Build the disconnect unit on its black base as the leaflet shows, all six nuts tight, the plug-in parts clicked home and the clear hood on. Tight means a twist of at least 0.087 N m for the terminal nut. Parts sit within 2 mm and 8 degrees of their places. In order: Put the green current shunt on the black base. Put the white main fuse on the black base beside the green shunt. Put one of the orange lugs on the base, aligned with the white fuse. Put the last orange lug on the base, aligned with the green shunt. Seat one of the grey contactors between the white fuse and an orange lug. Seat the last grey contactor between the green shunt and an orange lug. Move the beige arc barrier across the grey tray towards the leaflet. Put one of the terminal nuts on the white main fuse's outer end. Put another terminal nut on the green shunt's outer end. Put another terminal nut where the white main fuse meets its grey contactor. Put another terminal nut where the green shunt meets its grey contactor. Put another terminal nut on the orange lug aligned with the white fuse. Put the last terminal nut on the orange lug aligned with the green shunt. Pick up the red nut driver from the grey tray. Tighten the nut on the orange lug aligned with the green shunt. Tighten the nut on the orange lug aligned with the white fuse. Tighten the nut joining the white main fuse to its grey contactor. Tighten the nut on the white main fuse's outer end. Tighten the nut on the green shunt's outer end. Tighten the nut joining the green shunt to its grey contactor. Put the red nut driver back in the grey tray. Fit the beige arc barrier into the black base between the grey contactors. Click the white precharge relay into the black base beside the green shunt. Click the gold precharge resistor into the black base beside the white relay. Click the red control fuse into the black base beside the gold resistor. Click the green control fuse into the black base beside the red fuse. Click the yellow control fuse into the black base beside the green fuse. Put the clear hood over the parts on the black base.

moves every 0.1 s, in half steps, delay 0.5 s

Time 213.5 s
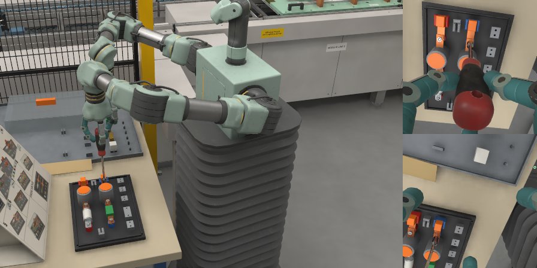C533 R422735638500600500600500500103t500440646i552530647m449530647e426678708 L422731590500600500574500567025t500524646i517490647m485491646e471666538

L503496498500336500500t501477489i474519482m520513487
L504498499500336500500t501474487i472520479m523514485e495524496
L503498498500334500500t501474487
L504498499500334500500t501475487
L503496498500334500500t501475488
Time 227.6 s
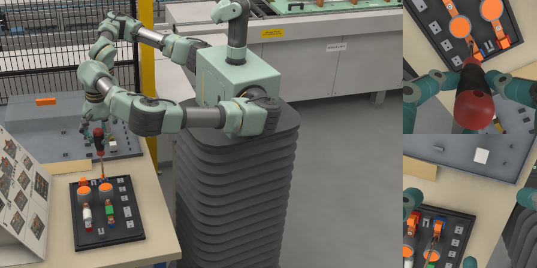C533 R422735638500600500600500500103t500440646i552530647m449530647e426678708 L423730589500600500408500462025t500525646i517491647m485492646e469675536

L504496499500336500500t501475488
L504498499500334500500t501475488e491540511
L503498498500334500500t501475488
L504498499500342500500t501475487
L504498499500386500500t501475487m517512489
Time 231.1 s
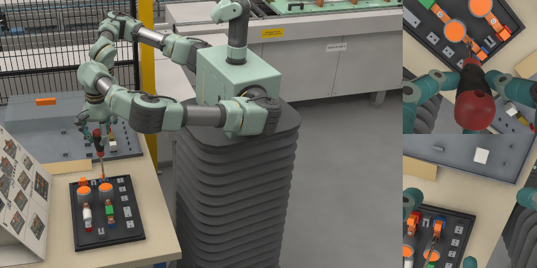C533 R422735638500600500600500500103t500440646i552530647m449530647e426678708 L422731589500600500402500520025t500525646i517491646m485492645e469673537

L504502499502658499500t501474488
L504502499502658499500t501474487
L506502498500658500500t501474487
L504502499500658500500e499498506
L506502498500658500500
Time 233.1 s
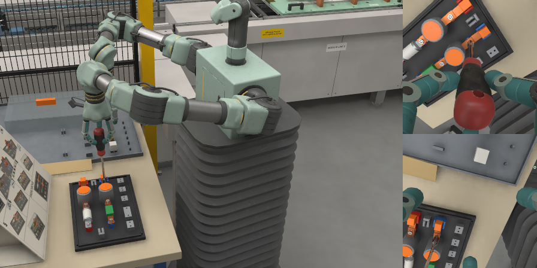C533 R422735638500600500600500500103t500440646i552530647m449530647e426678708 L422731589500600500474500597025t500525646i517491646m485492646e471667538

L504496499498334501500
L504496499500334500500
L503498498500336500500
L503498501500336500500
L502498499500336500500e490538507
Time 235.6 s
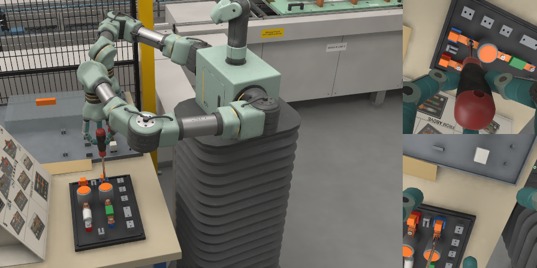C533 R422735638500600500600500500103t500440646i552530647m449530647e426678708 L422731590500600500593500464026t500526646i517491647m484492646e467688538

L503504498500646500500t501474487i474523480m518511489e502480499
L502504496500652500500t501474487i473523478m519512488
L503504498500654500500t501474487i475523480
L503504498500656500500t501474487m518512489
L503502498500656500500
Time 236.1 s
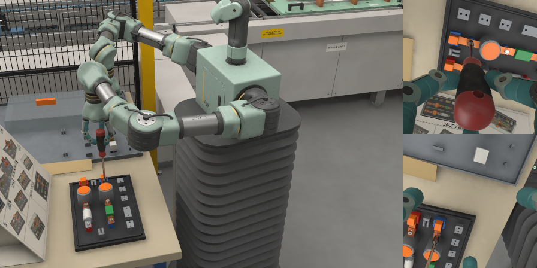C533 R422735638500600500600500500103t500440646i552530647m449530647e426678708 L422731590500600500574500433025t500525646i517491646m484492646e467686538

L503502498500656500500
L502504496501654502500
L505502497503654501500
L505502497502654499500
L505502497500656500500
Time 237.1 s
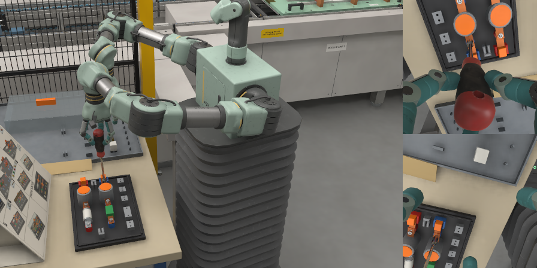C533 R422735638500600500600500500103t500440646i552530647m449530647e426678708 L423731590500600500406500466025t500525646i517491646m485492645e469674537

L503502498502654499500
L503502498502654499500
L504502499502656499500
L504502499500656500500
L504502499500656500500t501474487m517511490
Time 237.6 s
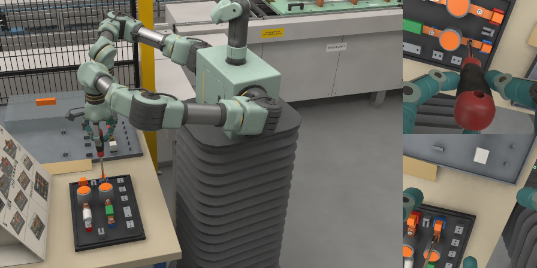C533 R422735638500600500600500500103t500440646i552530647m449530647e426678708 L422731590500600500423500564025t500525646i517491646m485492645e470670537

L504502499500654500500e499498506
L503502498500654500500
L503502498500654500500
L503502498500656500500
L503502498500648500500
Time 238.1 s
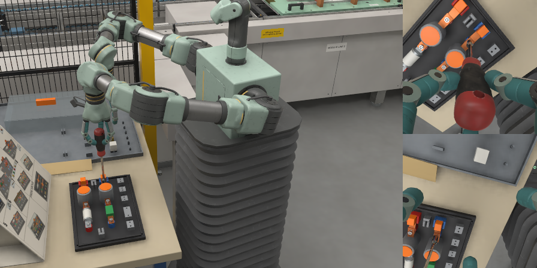C533 R422735638500600500600500500103t500440646i552530647m449530647e426678708 L422731590500600500517500599025t500525646i517491646m485492645e471666538

L503502498500610500500
L502502499500564500500
hold
hold
hold
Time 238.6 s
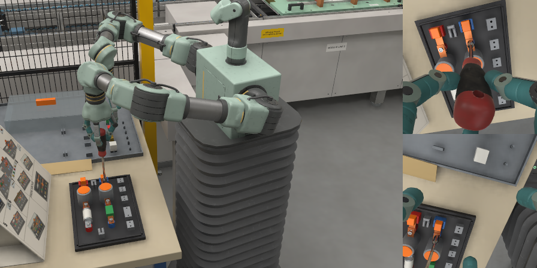C533 R422735638500600500600500500103t500440646i552530647m449530647e426678708 L422732590500600500593500536025t500525646i517491646m485492645e471665539

hold
L504500499500488500500
L504500499500478500500
L504496499500474500500
L504492499500472500500
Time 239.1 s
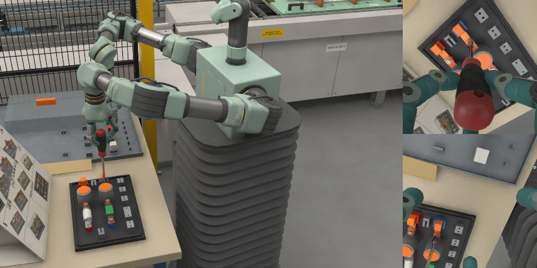C533 R422735638500600500600500500103t500440646i552530647m449530647e426678708 L422732590500600500600500509025t500525646i517491646m485492645e471664539

L504490499500444500500t501476489i478522483m513509493
L504490499500406500500t501481492i483518488m510507495
L503492498500374500500t501481492
L503494498500358500500t501477489i478521483m513509492
L503496498500354500500t501474487i475522481m516511491e493522497
L504498499500352500500t501472485i473523478m518512488
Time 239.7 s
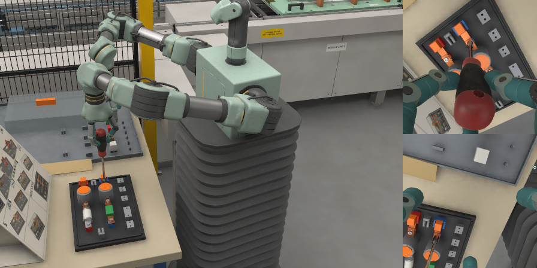C533 R421735638500600500600500500103t500440646i552530647m449530647e426678708 L422732590500600500597500523025t500525646i517491646m485492646e471664539

L504498499500352500500t501474487
L504498499500352500500t501474487i474523479
L503496498500352500500t501474487i475523480m518512489
L504496499500352500500
L504498499500352500500
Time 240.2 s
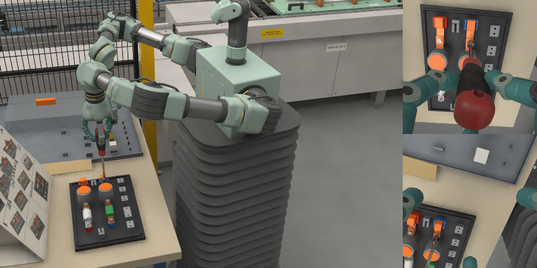C533 R422735638500600500600500500103t500440646i552530647m449530647e426678708 L422731590500600500548500588025t500525646i517491647m485492646e471666538

L504498499498352501500
L504498499500350500500
L503496498500350500500
L503496498500352500500e494526499
L503496498500360500500
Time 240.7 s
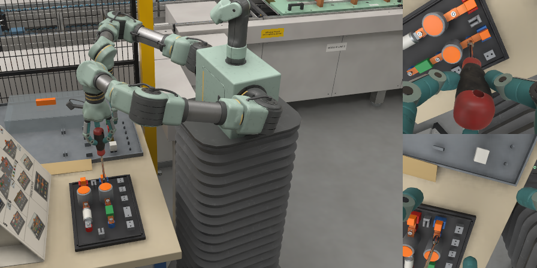C533 R422735638500600500600500500103t500440646i552530647m449530647e426678708 L422731590500600500452500588025t500525646i517491647m485492645e470669537

L504498499500396500500
hold
Lt501474487m517511490
Lt501477489i478522483m514510492
Lt501481492i482519487m509507495
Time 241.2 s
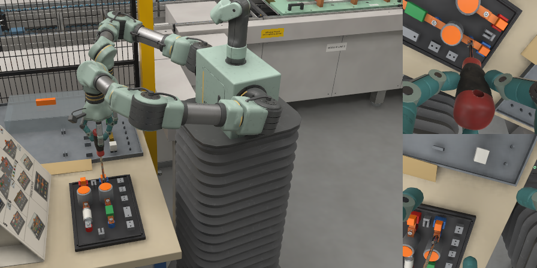C533 R422735638500600500600500500103t500440646i552530647m449530647e426678708 L422731590500600500400500506025t500525646i517491647m485492645e470672537

Lt501481492i481519486
L503496498t501480491
L505498497t501478490
L507500496
L507504496
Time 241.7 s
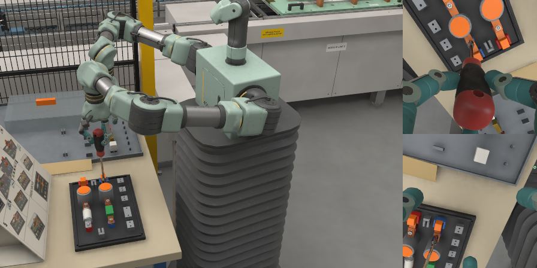C533 R421735638500600500600500500103t500440646i552530647m449530647e426678708 L422731590500600500404500471025t500525646i517491647m485492646e469674536

L505506497500526500500
L503504498500572500500
L504502499500618500500t501477490i479520485m511508494
L503500501500648500500t501478490i481520486m510507495
L503500501500660500500t501476489i478521483m513509493
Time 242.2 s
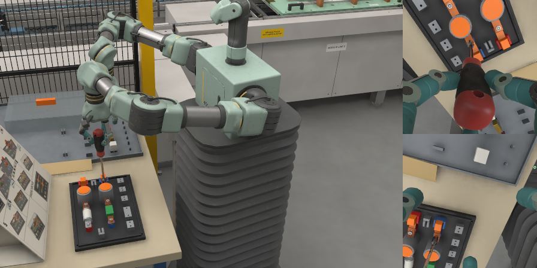C533 R421735638500600500600500500103t500440646i552530647m449530647e426678708 L423731589500600500404500471026t500525646i517491647m484492646e470674536

L502500499500664500500t501475488i476523481m516510491
L502500499500664500500t501473486i474524478m520511488
L502500499501664502500t501474487
L503500501501664502500t501474487i478526479m522508488e499494506
L503500501500664500500t501474487i480527480
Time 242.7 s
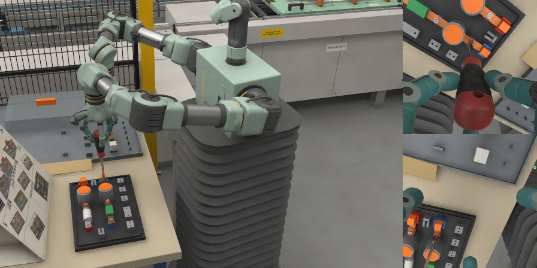C533 R422735638500600500600500500103t500440646i552530647m449530647e426678708 L423732589500600500408500540026t500525646i516490646m484493646e470671537

L503500501500648500500t501474487m525506488
L503498498500476500500i484529481m527504488
Li488531482m529502487
Li489532482m530501487
hold
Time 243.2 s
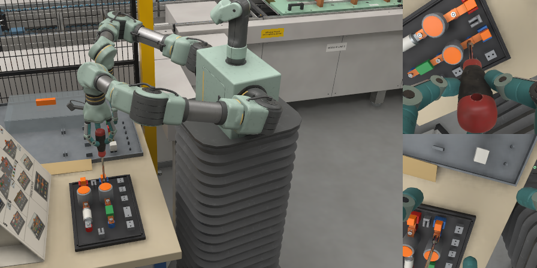C533 R422735638500600500600500500103t500440646i552530647m449530647e426678708 L423732589500600500493500600026t500525646i510488645m479496646e471668537

Li481528481m524506488
L504498499500500500500
L503498501500518500500
L503498501500530500500
L503498501500528500500
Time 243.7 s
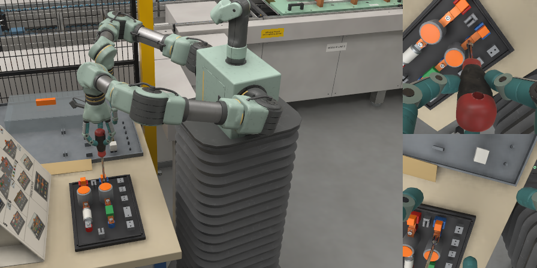C533 R422735638500600500600500500103t500440646i552530647m449530647e426678708 L422732589500600500484500599025t500525646i516491646m484492645e471668537

L504498499
hold
hold
hold
hold
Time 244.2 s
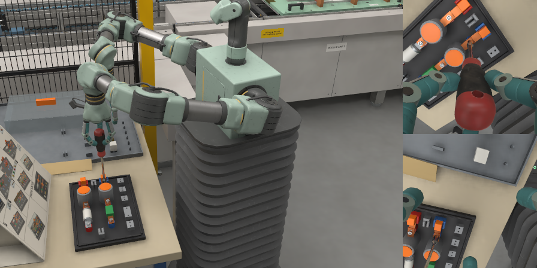C533 R422735638500600500600500500103t500440646i552530647m449530647e426678708 L422732589500600500493500600025t500525646i515490646m484492646e471667538

hold
L504500499
hold
hold
L504500499500472500500
L503500498500446500500
L503500498500444500500
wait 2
Li475524480m518510489
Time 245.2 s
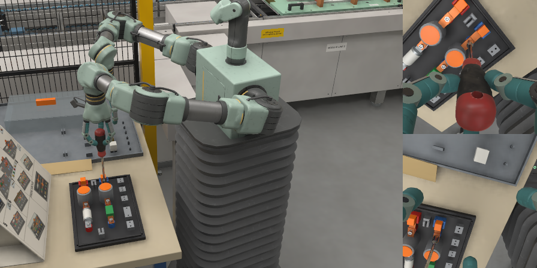C533 R422735638500600500600500500103t500440646i552530647m449530647e426678708 L423732589500600500493500600025t500525646i515490646m484493646e471667538

hold
hold
L504496499500498500500
L504490499500496500500i474523480m517511489
L504480499
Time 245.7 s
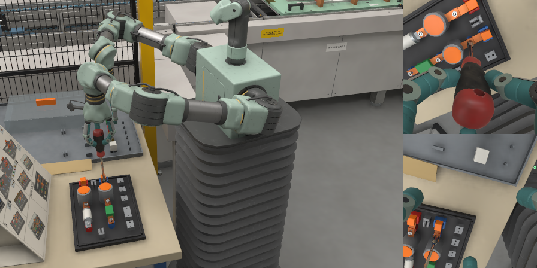C533 R422735638500600500600500500103t500440646i552530647m449530647e426678708 L422732589500600500469500595025t500525646i520492647m488491645e471668538

L503472501
L503466501t501474487m516511490
L503468501501494502500
L499466498501468502500t501476489i476521483m512510492
L495466496501436502500t501480491i480517487m507508495
L488470493500398500500t501480491
L486480493500372500500t501480491i478518485
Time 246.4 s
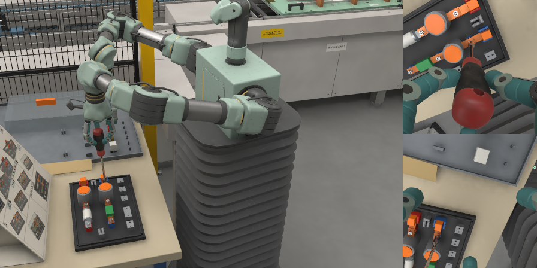C533 R421735638500600500600500500103t500440646i552530647m449530647e426678708 L422730589500600500467500595025t500525646i520492647m488491645e471666538

L484488494500356500500t501476488i476519483m511510493
L482494495500350500500t501474487i473521481m514512491
L482496495501348502500t501472485i471522478m517513489e487522513
L481496493501348502500t501474487e487524513
L483498492501346502500t501474487i473521479e488526511
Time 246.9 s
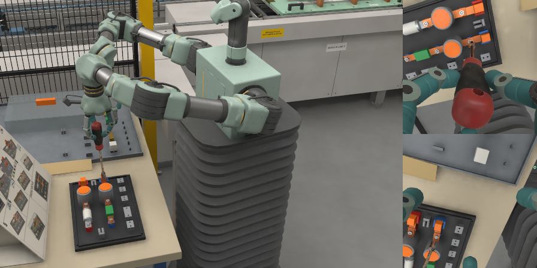C533 R422735638500600500600500500103t500440646i552530647m449530647e426678708 L421724589500600500437500578026t500525646i519492647m486491645e471663539

L483498492500346500500t501474487i473521480e488524515
L483500492500346500500
L484500494500348500500
L482500495500348500500t501474487i472522479m516513489
L483500492500348500500t501474487
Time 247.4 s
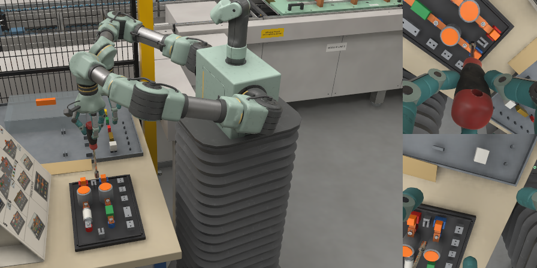C533 R421735638500600500600500500103t500440646i552530647m449530647e426678708 L417723588499600500401499488025t500525646i518491647m486491645e470667541

L483502492500348500500t501474487
L483502492500348500500t501474487
L481502493498348501500t501474487i473521480
L481504493500346500500t501474487m515514490
L481504493500346500500t501474487i472521479
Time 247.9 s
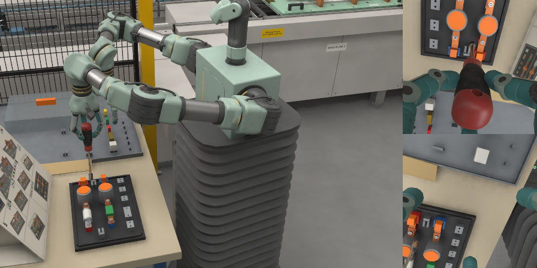C533 R422735638500600500600500500103t500440646i552530647m449530647e426678708 L413723587500600500460500408025t500525646i518491647m486491645e468670543

L484508494500352500500t501474487i472522478e488532522
L487520495498374501500t501474487i472522478e489538519
L492530496500402500500t501474487
L497526495498440501500t501474487i473522479
L501516497t501474487m516513490
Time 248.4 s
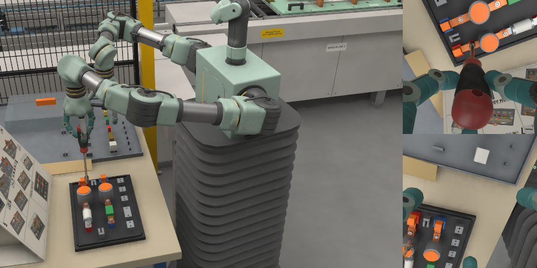C533 R422735638500600500600500500103t500440646i552530647m449530647e426678708 L409724586501600499550499413025t500525646i518491647m486491645e466673546

Lt501477489i476521482m513511492
L504498499501498502500t501481492i481519486m509508495
Lt501481492
Lt501480491i481520486
Lt501478490
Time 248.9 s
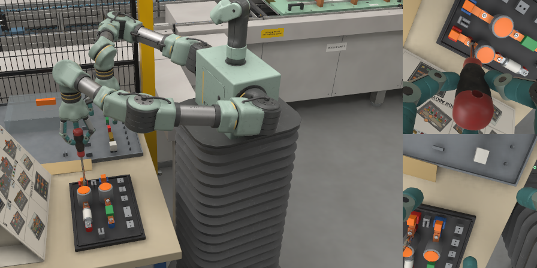C533 R421735638500600500600500500103t500440646i552530647m449530647e426678708 L405729585501600500598499479025t500525646i517490647m485492646e465680548

L502498499
L496498501
L494502502
L496508501
L500510500500524500500
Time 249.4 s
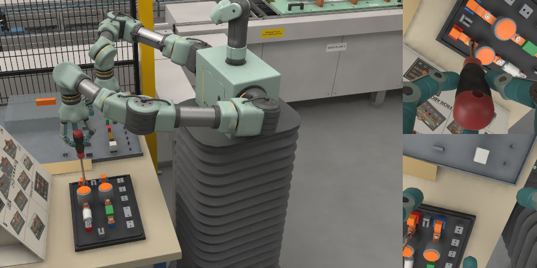C533 R422735638500600500600500500103t500440646i552530647m449530647e426678708 L405730585500600500598500481026t500525646i517491647m484492646e465681548

L502506499500570500500
L503504498500614500500t501478490i479520485m511509494
L503504498500642500500t501476488i477522482m514510491
L503504498500652500500t501474487i474523479m517512489
L505504497500656500500t501474487i473523478m518513488
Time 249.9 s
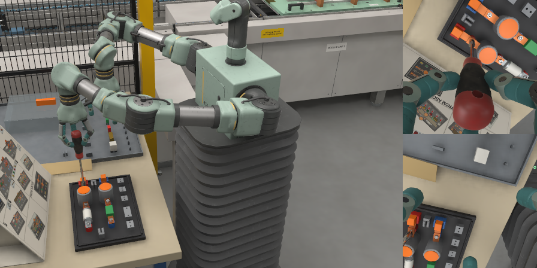C533 R422735638500600500600500500103t500440646i552530647m449530647e426678708 L404730585501600500598499480026t500525646i517491647m484492646e464681549

L508504497500656500500t501474487i475523480
L509504496500658500500t501474487m518512489
L509504496501658502500
L508504497501658502500
L508504497501656502500
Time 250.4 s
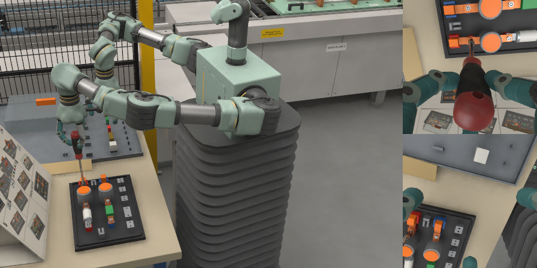C533 R422735638500600500600500500103t500440646i552530647m449530647e426678708 L404731585501600500548499412025t500525646i517491646m485492646e464678550

L508504497498656501500
L508504497498656501500
L508504497500658500500e500500500
L506504498500658500500
L505502497500658500500
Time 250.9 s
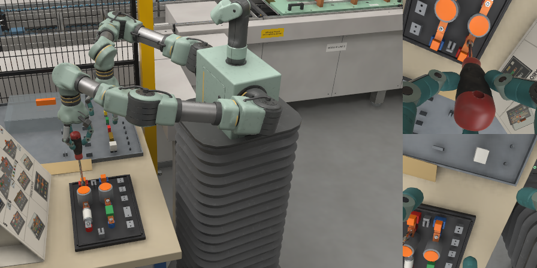C533 R422735638500600500600500500103t500440646i552530647m449530647e426678708 L405731585500600500448500415025t500525646i517491646m485492646e465674548

L503504498500658500500
L503502498500658500500
L504502499500658500500
L504502499500656500500
L504502499500656500500
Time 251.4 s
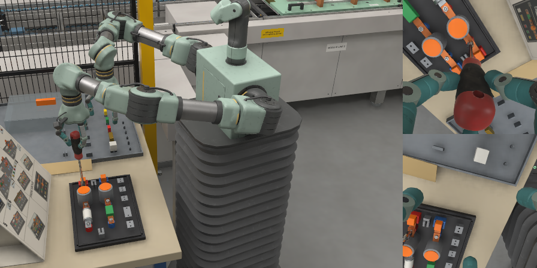C533 R422735638500600500600500500103t500440646i552530647m449530647e426678708 L405731585500600500400500503025t500525646i517491646m485492646e466672548

L506502498502656499500t501474487m517512489
L503502498502658499500
L504502499502658499500
L504502499500658500500
L504502499500658500500
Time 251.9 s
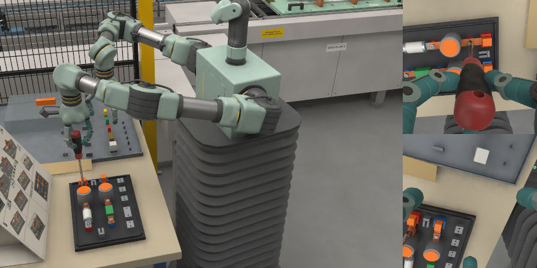C533 R422735638500600500600500500103t500440646i552530647m449530647e426678708 L405731585500600500453500588025t500525646i517491646m485492646e466670549

L506500498500626500500
L506494498500568500500t501474487i476524480m516511490
L506492498500490500500
L503492498500420500500
L503492498500372500500t501480491i482520487m510508494e497514502
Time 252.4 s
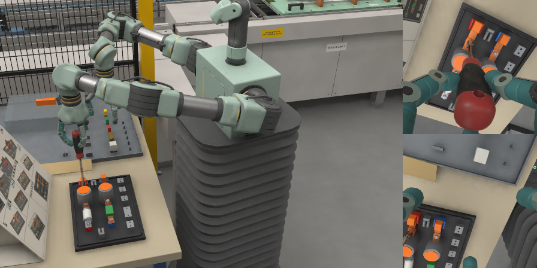C533 R422735638500600500600500500103t500440646i552530647m449530647e426678708 L405731585500600500554500584025t500525646i517491646m485492646e467668549

L504494499500348500500t501480491i481519487m511508494
L506496498500338500500t501477490i477521483m514510492
L506498498500336500500t501473487i474523480m517512490
L504498499500334500500t501473486i473523478m518513489
L504496499501336502500t501474487
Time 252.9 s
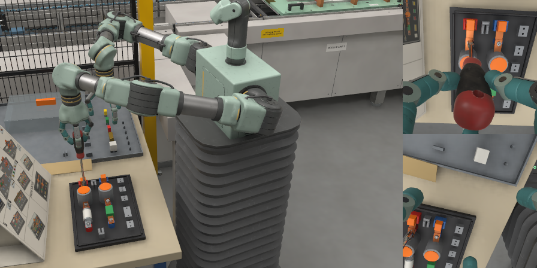C533 R421735638500600500600500500103t500440646i552530647m449530647e426678708 L405730585500600500552500585025t500525646i517491646m485492646e467668549

L504496499501334502500t501474487i474523480
L504496499498336501500
L506498498500334500500
L504496499500336500500
L504498499500334500500e495520503
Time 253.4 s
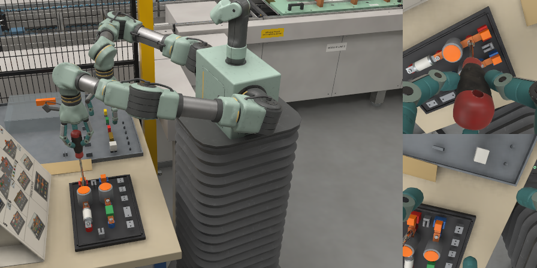C533 R422735638500600500600500500103t500440646i552530647m449530647e426678708 L405730585500600501447500585025t500525646i517491647m485492646e466670548

L504498499500336500500
L504498499500334500500
L503496498500334500500
L504496499500334500500t501474487i475523479m517512489
L504496499500336500500
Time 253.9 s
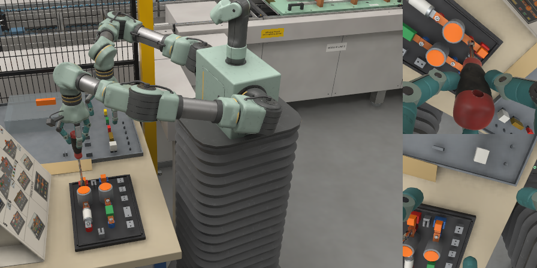C533 R422735638500600500600500500103t500440646i552530647m449530647e426678708 L405730585499600500400499490025t500525646i517491647m485492646e466671548

L504496499500336500500
L504496499500336500500e494526506
L504498499500334500500
L506498498500334500500
L503498498500334500500
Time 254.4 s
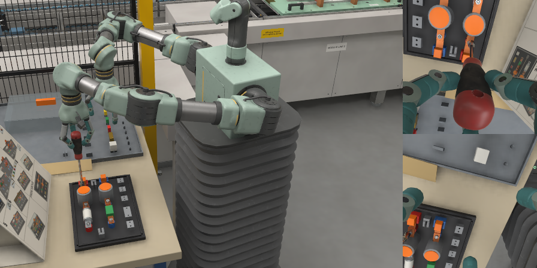C533 R421735638500600500600500500103t500440646i552530647m449530647e426678708 L405730585500600500455500411025t500525646i517491647m485492646e466674547

L505498497500336500500
L504496499500362500500
L504496499500410500500
L504496499500456500500t501474487i476524480m516511490
hold
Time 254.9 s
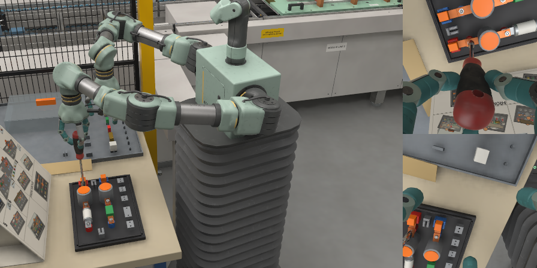C533 R421735638500600500600500500103t500440646i552530647m449530647e426678708 L405730585500600500569499428025t500525646i517491647m485492646e465678547

Lt501480491i481520486m510508494
Lt501481492i483518488m509507495
Lt501481492i481519486
L500498500t501478490
L497500502
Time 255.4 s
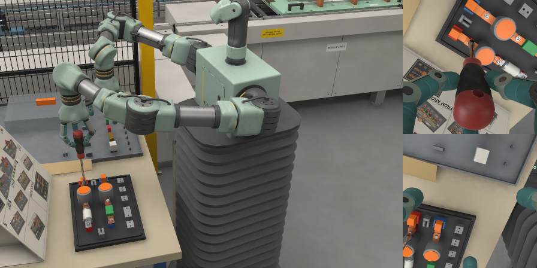C533 R422735638500600500600500500103t500440646i552530647m449530647e426678708 L405730585501600500598499481025t500525646i517491647m485492646e465680548

L497504502
L499508503500508500500
L503506501500546500500
L504504499500592500500t501477490i480520485m511508494
L504504499500630500500t501476488i477522482m514510491
L503504498500650500500t501474487i474523480m517512490
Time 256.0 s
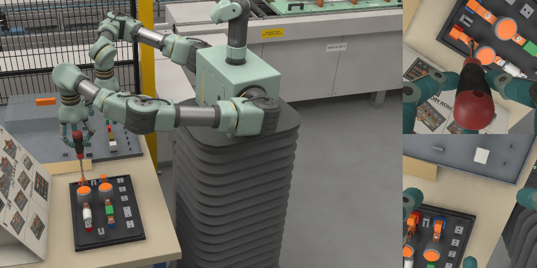C533 R422735638500600500600500500103t500440646i552530647m449530647e426678708 L404730585501600500598499481026t500525646i517491647m484492646e464680549

L503504498500656500500t501474487i473523478m518512488
L505504497500658500500t501474487i475523480m518512489
L508504497500656500500t501474487
L508504497501656502500
L508504497501658502500
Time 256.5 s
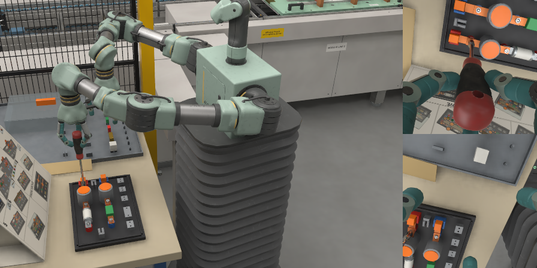C533 R422735638500600500600500500103t500440646i552530647m449530647e426678708 L404731585501600500580499440025t500525646i517491647m485492646e464679549

L508504497500658500500
L508504497500658500500e500500500
L508502497500658500500
L505502497500658500500
L505502497500658500500
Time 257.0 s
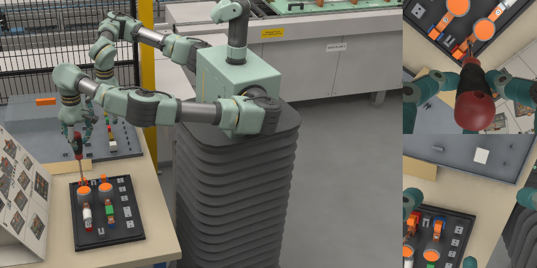C533 R422735638500600500600500500103t500440646i552530647m449530647e426678708 L405731585500600500477500403025t500525646i517491646m485492646e465675548

L505502497500656500500
L504502499500656500500
L504502499500658500500t501474487m517511490
L504502499500658500500
L503502498500658500500
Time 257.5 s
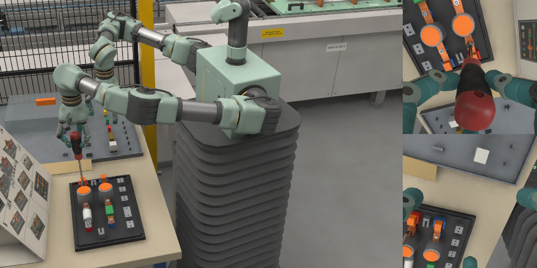C533 R422735638500600500600500500103t500440646i552530647m449530647e426678708 L405731585500600500404500473025t500525646i517491646m485492646e466673548

L506502498500658500500
L506502498502658499500
L506502498502658499500
L504502499502656499500t501474487i476524480
L504502499500656500500
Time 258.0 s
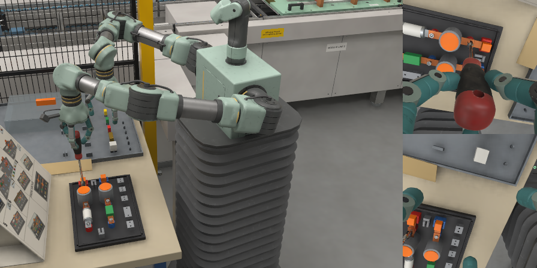C533 R422735638500600500600500500103t500440646i552530647m449530647e426678708 L405731585500600500429500570025t500525646i517491646m485492646e466671548

L504502499500658500500
L504502499500648500500
L504496499500598500500
L504492499500532500500
L504492499500452500500
